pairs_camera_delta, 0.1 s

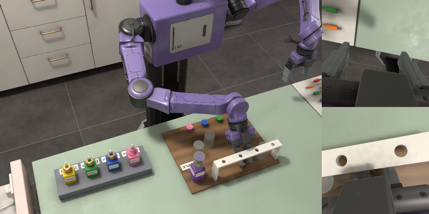R 305 194 1292, 22 95 21, -93 27 -25, 26. L 561 -131 1482, 0 68 73, -91 30 -28, 94. Base. Camera 1971, 0 -68 -73

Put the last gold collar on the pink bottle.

R: position x=-21 y=-38 z=-13 rotation rx=+0.0 ry=+0.0 rz=+0.0 grip=-26 | L: position x=+0 y=+0 z=+0 | base forward=+0 left=+0 turn_left=+0.0
